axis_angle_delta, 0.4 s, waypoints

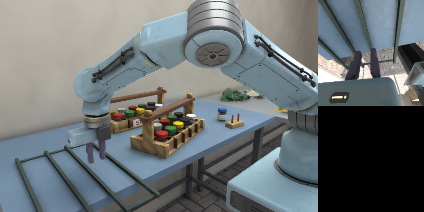R 448 431 84, 0 -1 -100, -5 -100 1, 22. Base. Camera -93 696 383, 72 -64 -26, -67 -75 0

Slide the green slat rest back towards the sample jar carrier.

position: -0.5 0.2 -6.8; rotation: 0.56 -0.16 0.81 0.4
